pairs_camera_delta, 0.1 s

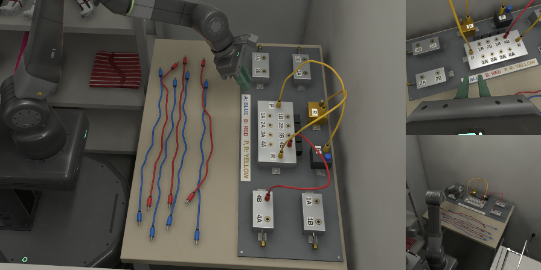R 121 -146 1364, 47 60 65, -24 79 -56, 20. Base. Camera 1948, 0 -57 -82

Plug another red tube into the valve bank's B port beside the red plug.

position x=-14 y=+15 z=-10 rotation rx=+1.6 ry=-9.2 rz=+0.9 | base forward=+0 left=+0 turn_left=+0.0
